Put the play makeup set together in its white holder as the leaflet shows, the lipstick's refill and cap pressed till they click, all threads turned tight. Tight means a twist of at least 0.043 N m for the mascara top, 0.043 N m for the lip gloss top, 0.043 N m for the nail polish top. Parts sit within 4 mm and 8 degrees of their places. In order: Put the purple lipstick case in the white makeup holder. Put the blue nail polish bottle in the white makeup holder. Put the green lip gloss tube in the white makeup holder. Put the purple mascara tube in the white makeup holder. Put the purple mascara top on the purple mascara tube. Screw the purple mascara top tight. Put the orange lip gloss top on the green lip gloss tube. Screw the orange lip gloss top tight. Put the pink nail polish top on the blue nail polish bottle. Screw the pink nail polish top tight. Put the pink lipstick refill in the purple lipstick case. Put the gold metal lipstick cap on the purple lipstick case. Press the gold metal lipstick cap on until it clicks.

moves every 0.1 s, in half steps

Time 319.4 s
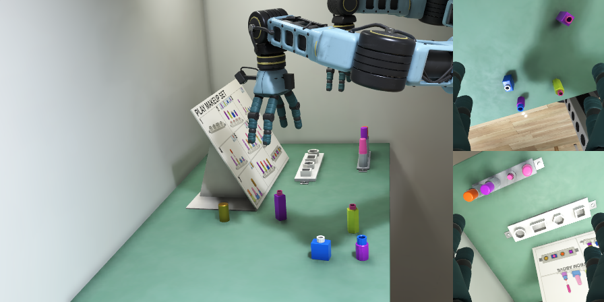C517 R577578672500600500441500419112t519434631i519566631m481566631r481434631e649533694 L518579560500600500559500581112t519566631i519434631m481434631r481566631e560536497

R504498500t500501500i500499500m500499500r500501500 L504498500
R504490500t500512500i500488500m500488500r500512500
R504478499
R508466481t500511499i500489499m500489499r500511499
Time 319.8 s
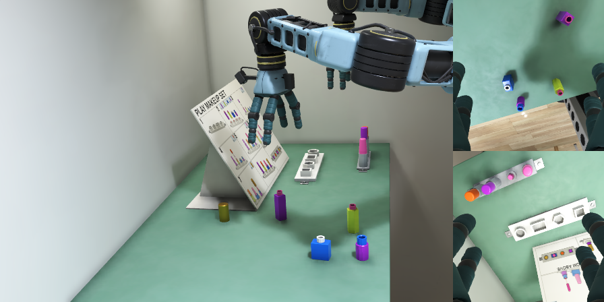C517 R577576672500600500441500419094t519445631i519556632m481556632r481444632e649533694 L518579560500600500559500581112t519566631i519434631m481434631r481566631e560536497

R513460457500498500500t500511499i500490499m500490499r500510499
R523476426t500512500i500489500m500489500r500511500
R530508401500496500500t500513500i500488500m500488500r500512500
R534538383t500513500i500488500m500488500r500512500
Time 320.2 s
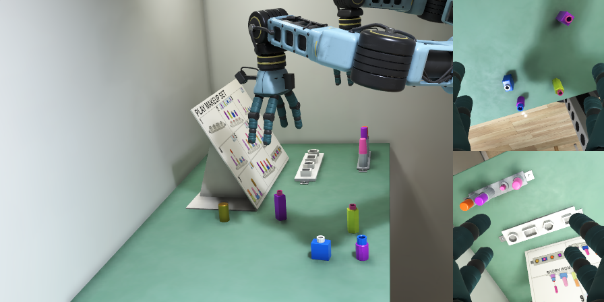C517 R580573660500600501442501418067t519460631i519543631m481543631r481457631e648531693 L518579560500600500559500581112t519566631i519434631m481434631r481566631e560536497

R537558376t500512500i500488500m500488500r500512500e475510487 L502498500
R540566374498496500500t500505500i500488500m500488500r500512500e468512482
R540568374t500505500i500495500m500495500r500505500e462514477
R540572374t500504500i500495500m500495500r500505500e455518472
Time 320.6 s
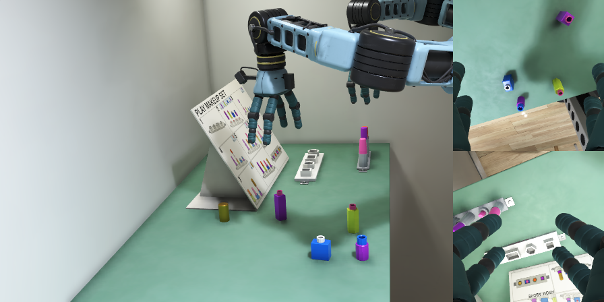C517 R585584640500600501444501417047t519469631i519532631m481532631r481468631e644532690 L518579560500600500559500581112t519566631i519434631m481434631r481566631e560536497

R539578378498496500500t500505499i500493499m500493499r500507499
R533586393t500515496i500476493m500476493r500524493
R526592417t500506499i500490498m500490498r500510498
R519586446t500496501i500504501m500504501r500496501
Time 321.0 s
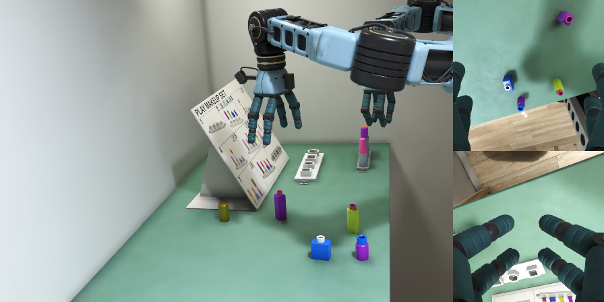C517 R589597624500600501445501416022t519479629i519518628m481518628r481482628e636536685 L517579559500600500559500581112t519566631i519434631m481434631r481566631e560536497

R512570469498498500500
R510548487i500509502m500509502r500491502
R505526495
hold
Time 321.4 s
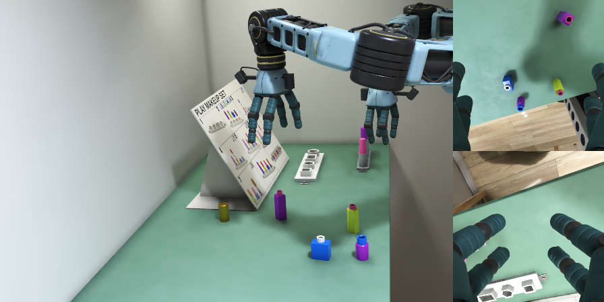C517 R590605621500600500446501416040t519471631i519528631m481528631r481472631e633541684 L518579560500600500559500581112t519566631i519434631m481434631r481566631e560536497

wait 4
R504498500
R506498501
hold
hold
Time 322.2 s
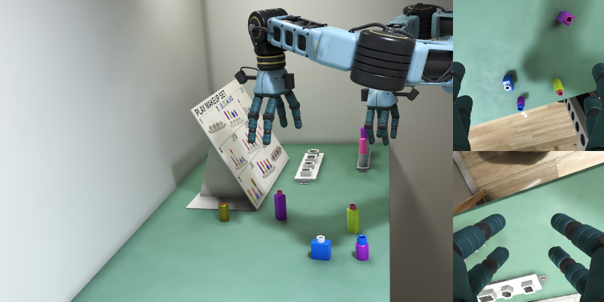C517 R590605621500600500446500416041t519471631i519528631m481528631r481472631e633541684 L518579560500600500559500581112t519566631i519434631m481434631r481566631e560536497

hold
hold
B501503503
B504511510
B508523520
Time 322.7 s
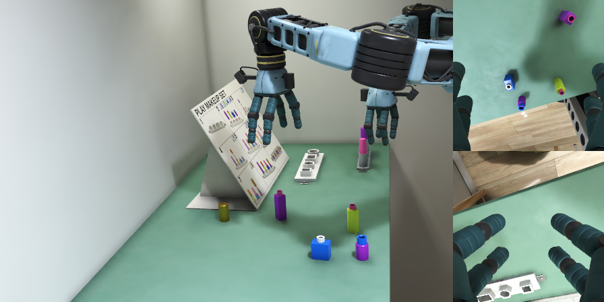C517 R589605620500600500447500415041t519471631i519528631m481528631r481472631e631541682 L517578557500600500558501582112t519566631i519434631m481434631r481566631e560536495

R497500496500500500500 B511534529
B514544537
B516551544
B517556548
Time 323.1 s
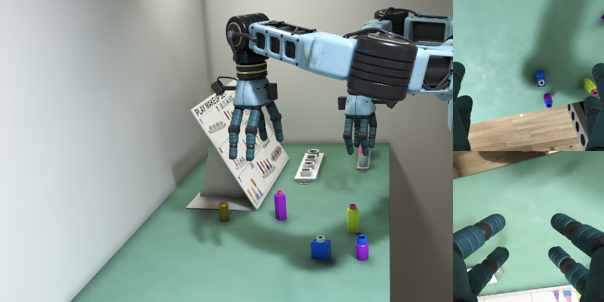C517 R569605600500600500456500410041t519471631i519528631m481528631r481472631e605541667 L504579531500600500549500587112t519566631i519434631m481434631r481566631e554536473

B518559550
B518559550
B517556549
B515551544
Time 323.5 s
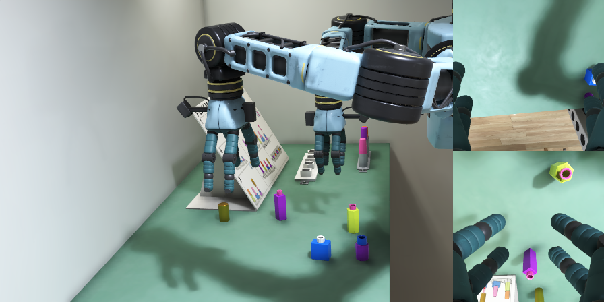C517 R546605570500600500470500405041t519471631i519528631m481528631r481472631e572541642 L492579491500600500535500594112t519566631i519434631m481434631r481566631e551536442

B514544538
B511535530
B508525522
B505513512
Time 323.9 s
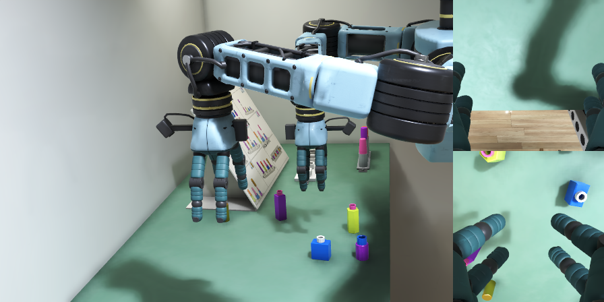C517 R535605549500600500479500402041t519471631i519528631m481528631r481472631e554541623 L488579465500600500526500596112t519566631i519434631m481434631r481566631e551536422

hold
hold
hold
hold
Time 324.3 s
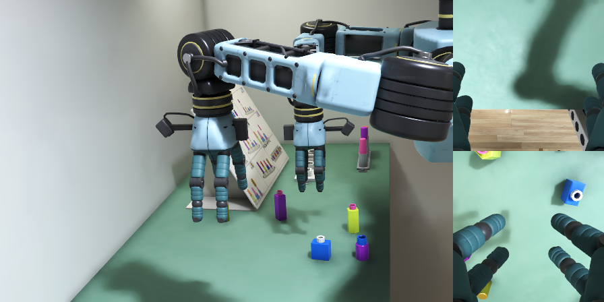C517 R534605549500600500480500402041t519471631i519528631m481528631r481472631e552541622 L489578465500600500526500597112t519566631i519434631m481434631r481566631e551535421

hold
hold
hold
hold
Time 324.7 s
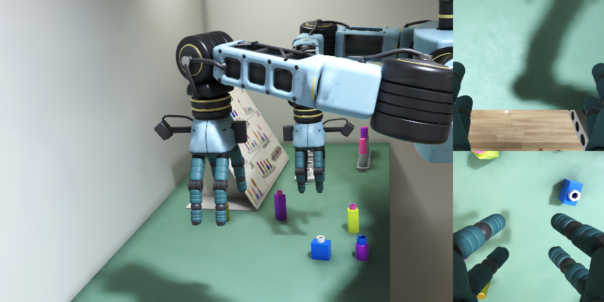C517 R534605548500600500480500402041t519471631i519528631m481528631r481472631e552541622 L488579464500600500526500597112t519566631i519434631m481434631r481566631e551536421

hold
hold
hold
R507490495
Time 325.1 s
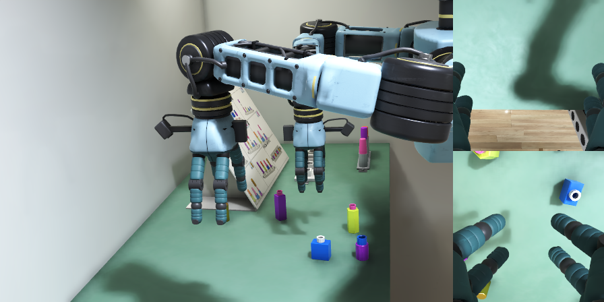C517 R534605548500600500480500402041t519471631i519528631m481528631r481472631e552541622 L488579464500600500526500597112t519566631i519434631m481434631r481566631e551536421

R514484486
R528498465
R543522443500498500500
R556548420
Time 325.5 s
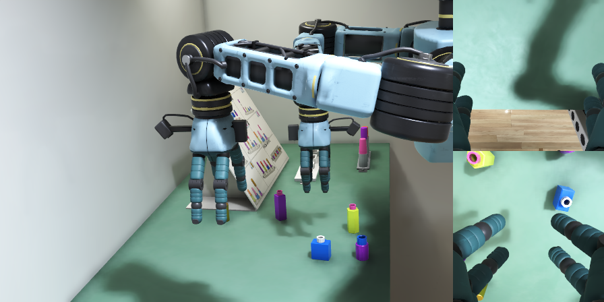C517 R537605543500600500480500402041t519471631i519528631m481528631r481472631e550541618 L488579464500600500526500597112t519566631i519434631m481434631r481566631e551536421

R566564407
R566572409
R560572423500498502500
R543564445498498502500
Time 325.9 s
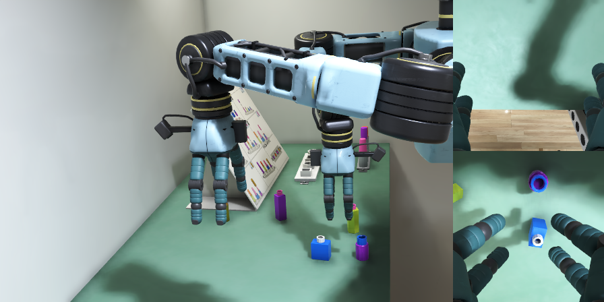C517 R546615529500600501480501402041t519471631i519528631m481528631r481472631e547547604 L488579464500600500526500597112t519566631i519434631m481434631r481566631e551536421

R526554467
R514534486
R507518495
R504506500
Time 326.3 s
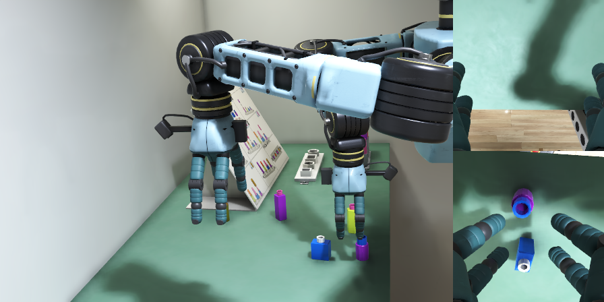C517 R549622525500600500481500402041t519471631i519528631m481528631r481472631e546550599 L488579464500600500526500597112t519566631i519434631m481434631r481566631e551535421

hold
hold
hold
R504504502500486500500e500496500
R506510503500474500500
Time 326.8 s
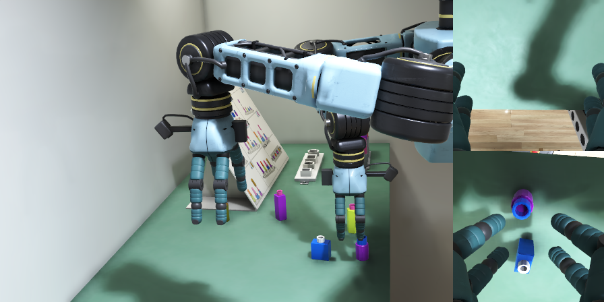C517 R550623525500600500483500402041t519471631i519528631m481528631r481472631e546551599 L488579464500600500526500597112t519566631i519434631m481434631r481566631e551535421

R508520503500464500500
R507530505500460500500
R505538505500468500500
R506542503500478500500
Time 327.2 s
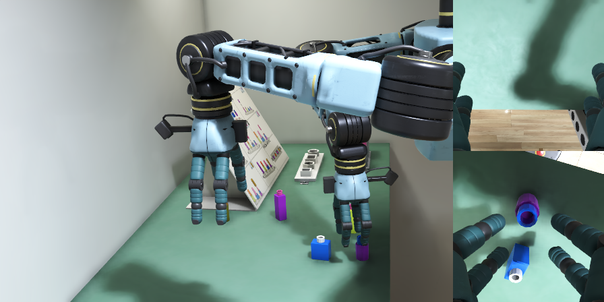C517 R550627525500600500502500400041t519471631i519528631m481528631r481472631e546552599 L488579464500600500526500597112t519566631i519434631m481434631r481566631e551535421

R504536502500488500500
R504528502
hold
R502508500
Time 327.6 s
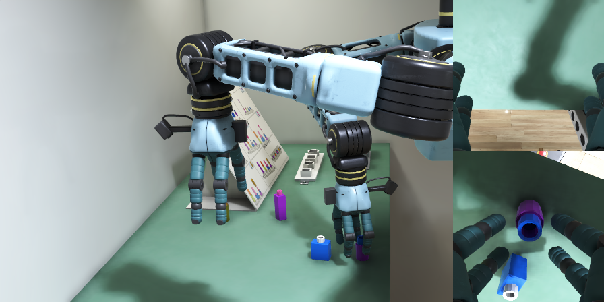C517 R551632525500600500507500400041t519471631i519528631m481528631r481472631e546554598 L488579464500600500526500597112t519566631i519434631m481434631r481566631e551535421

hold
hold
hold
R502490502
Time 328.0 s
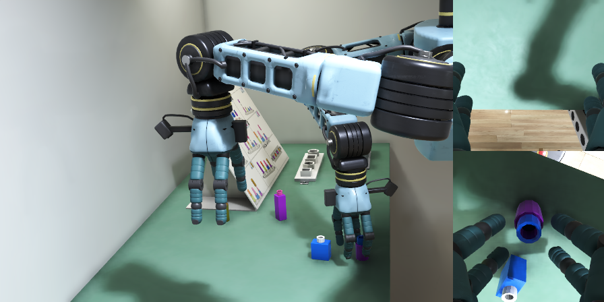C517 R551632525500600500508500400041t519471631i519528631m481528631r481472631e546554598 L488579464500600500526500597112t519566631i519434631m481434631r481566631e551535421

R502480502
R502462502
R502450500
R502450500
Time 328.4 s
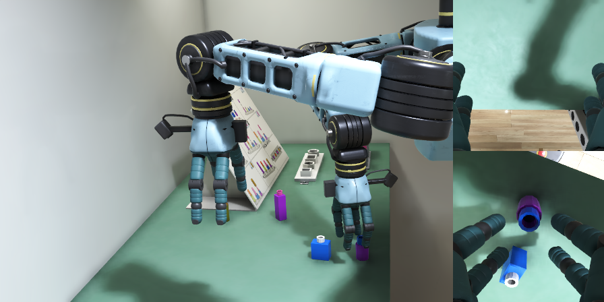C517 R551627525500600500507500400041t519471631i519528631m481528631r481472631e546552599 L488579464500600500526500597112t519566631i519434631m481434631r481566631e551535421

R502460500
R502474502
hold
hold
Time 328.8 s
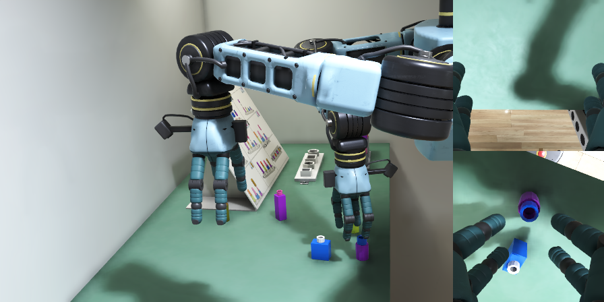C517 R550623525500600500508500400041t519471631i519528631m481528631r481472631e546550599 L488579464500600500526500597112t519566631i519434631m481434631r481566631e551535421

hold
hold
R502514500
R502528500
R502542500
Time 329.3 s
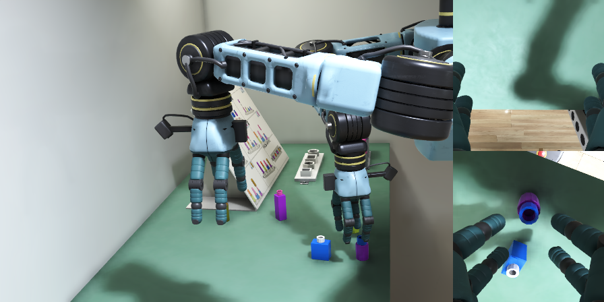C517 R550625525500600500507500400041t519471631i519528631m481528631r481472631e546551599 L488579464500600500526500597112t519566631i519434631m481434631r481566631e551535421

R502546500
R502542500
R502534500
hold
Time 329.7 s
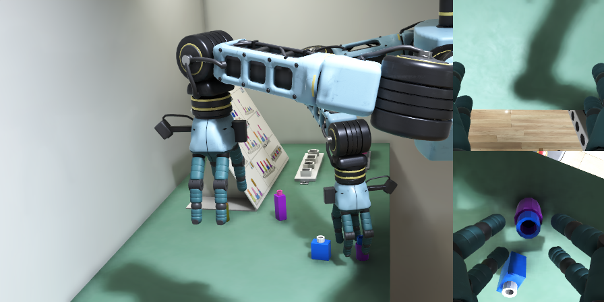C517 R550632525500600500507500400041t519471631i519528631m481528631r481472631e546554598 L488579464500600500526500597112t519566631i519434631m481434631r481566631e551535421

R504510502
hold
hold
hold
R502500500t500505500i500494500m500494500r500506500
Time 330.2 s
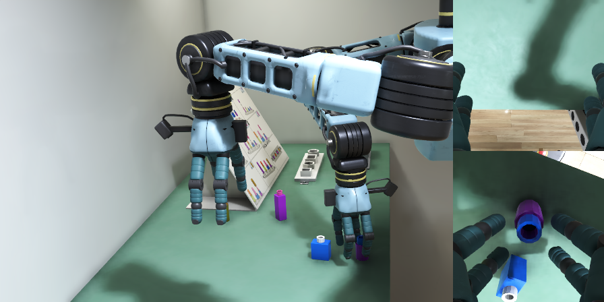C517 R551633525500600500507500400041t519471631i519528631m481528631r481472631e546555598 L488579464500600500526500597112t519566631i519434631m481434631r481566631e551535421

R502502500498500502500t500511500i500488500m500488500r500512500
Rt500511500
Rt500511500i500488500m500488500r500512500
R502500502500500500500t500501499i500498499m500498499r500502499
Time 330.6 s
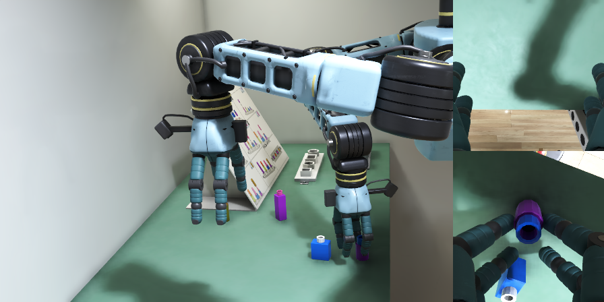C517 R550633525500600499507499400021t519481631i519519631m481517631r481483631e546555598 L488579464500600500526500597112t519566631i519434631m481434631r481566631e551535421

Rt500504498i500492497m500494498r500506498
Rt500508496i500485494m500490495r500510495
Rt500509497i500484494m500488495r500512495
Rt500511497i500483494m500490496r500510496
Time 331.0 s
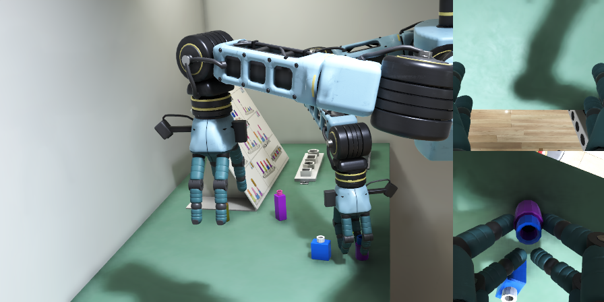C517 R550633525500600500507500400020t519482630i519518631m481508627r481492627e546555598 L488579464500600500526500597112t519566631i519434631m481434631r481566631e551535421

R502496500
R502488500
R502474502
R503448512e498470514
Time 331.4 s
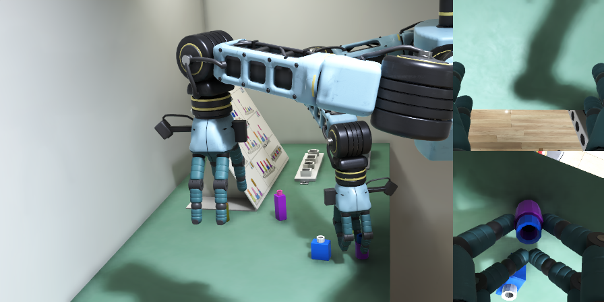C517 R550631525500600500507500400020t519482631i519518631m481506627r481494627e546555598 L488579464500600500526500597112t519566631i519434631m481434631r481566631e551535421

R503424527500498500500e500456534
R501414559e504446563
R501416589500496500500
R500432617500496500500
